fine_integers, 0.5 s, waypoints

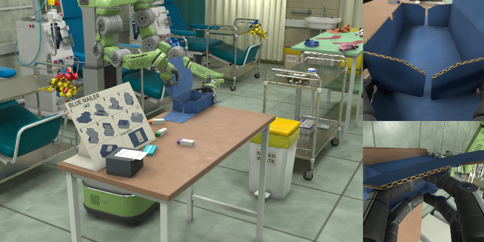R 453 -146 178, -2 76 -64, -3 64 76, 0, tips 18 -6 146, 18 6 145, -18 6 146, -18 -6 146. L 537 60 37, -2 -97 -25, -100 2 -1, 126, tips 18 84 137, 18 -74 144, -18 -74 144, -18 86 138. Base. Camera 1569 -2399 794, -41 86 -32, 90 43 0
45317,-14616,17825,520,-28470,-13242,0,1820,-580,14622,1842,641,14541,-1842,587,14555,-1842,-614,14593,53695,5990,3716,13732,-14109,10764,12610,1841,8421,13737,1842,-7350,14393,-1842,-7445,14389,-1842,8589,13813,0,0,0

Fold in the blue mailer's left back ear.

52619,-19493,16239,1847,-27915,-13048,0,1820,2120,12922,1842,-2859,12141,-1842,-2913,12155,-1842,2886,12094,53931,6024,3451,13921,-14043,10843,12610,1846,7303,14157,1842,-4913,14947,-1842,-3779,14931,-1842,4200,14957,-12,4,3
